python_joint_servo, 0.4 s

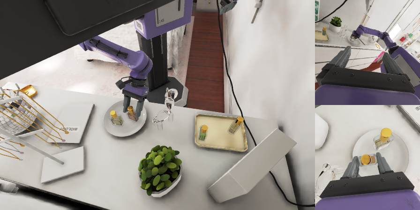R joints 124 73 48 110 30 98 69, 519 -469 67, 29 -50 -82, -86 -50 0, 52. L joints 145 95 45 141 154 46 -61, 347 107 291, 10 -99 -7, -93 -11 35, 94. Torso joints 664. Camera 918 -541 619, -53 27 -80, 53 85 -7
right.servo_j([2.162, 1.282, 0.831, 1.923, 0.524, 1.710, 1.205])
right.gripper.move(0.052)
left.servo_j([2.524, 1.664, 0.792, 2.456, 2.695, 0.794, -1.058])
left.gripper.move(0.094)
torso.move(0.664)

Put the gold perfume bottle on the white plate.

right.servo_j([2.156, 1.279, 0.831, 1.921, 0.524, 1.706, 1.211])
right.gripper.move(0.070)
